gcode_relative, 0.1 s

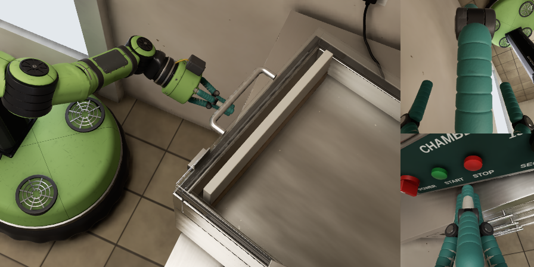R 666 6 97, 90 6 -42, 6 -100 0, 2. L 516 248 391, 0 0 -100, 0 -100 0, 102. Camera 891 -638 1378, -18 40 -90, 91 42 1

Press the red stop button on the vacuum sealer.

T1 G91 G1 X-10.3 Y-1.5 Z5.0 A0.0 B0.0 C0.0 S42.1
